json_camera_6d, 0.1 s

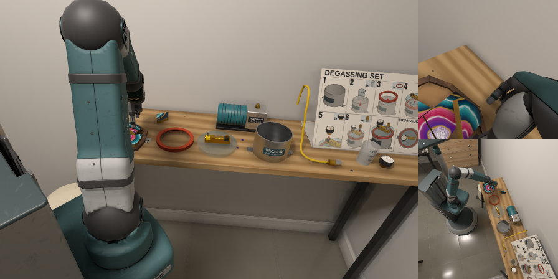R -280 -74 994, -12 83 55, -3 -56 83, 41, tips 15 8 124, 15 85 125, 6 44 74. Camera 610, 6 -80 -59
{"arm": {"position": [-0.280, -0.074, 0.994], "rotation": [-0.992, -0.083, -0.094, -0.032, -0.556, 0.831], "gripper": 0.041, "thumb": [0.015, 0.008, 0.124], "index": [0.015, 0.085, 0.125], "middle": [0.006, 0.044, 0.074]}}

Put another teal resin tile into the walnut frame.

{"arm": {"position": [-0.285, -0.073, 0.997], "rotation": [-0.960, -0.280, -0.006, 0.138, -0.494, 0.858], "gripper": 0.041, "thumb": [0.015, 0.008, 0.124], "index": [0.015, 0.085, 0.125], "middle": [0.006, 0.044, 0.074]}}
